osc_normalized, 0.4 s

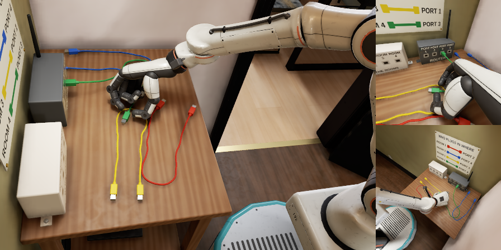R 603 -394 12, 30 42 -86, 78 -63 -3, 12, tips 24 42 155, 25 91 156, 8 62 105, -14 57 94, -30 55 85. Base. Camera 673 212 717, -25 -60 -76, -96 21 16

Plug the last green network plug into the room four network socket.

[0.002, 0.003, -0.020, 0.000, 0.000, 0.000, 0.83, 0.000, 0.009, 0.000, -0.004, -0.010, 0.000, 0.000, 0.000, 0.000, 0.000, 0.000, 0.000, 0.000, 0.000, 0.000, 0.000, 0.000, 0.000]
